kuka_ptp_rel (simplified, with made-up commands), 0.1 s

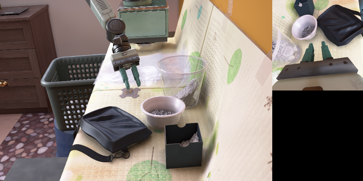R joints 37 77 49 87 34 -13 94, 686 -32 94, 70 28 -66, 27 -96 -12, 28. Camera 1606 41 534, -89 -6 -45, -4 100 -6

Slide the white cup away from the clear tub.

PTP_REL {A1 -3.67, A2 0.58, A3 -2.50, A4 -6.22, A5 3.43, A6 3.22, A7 0.87}
GRIP(25.0)
